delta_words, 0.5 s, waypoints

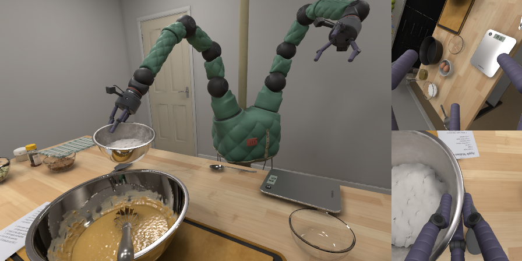R -315 195 693, -44 71 -55, -88 -48 8, 16. L 450 -28 699, -62 58 -53, -41 34 84, 102. Camera 1311, -1 29 96, 100 5 0

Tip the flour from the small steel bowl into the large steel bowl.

R left 63 up 56 near 92 tipaway 8 ccw 2 tipleft 9 close 15 L right 0 tipaway 0
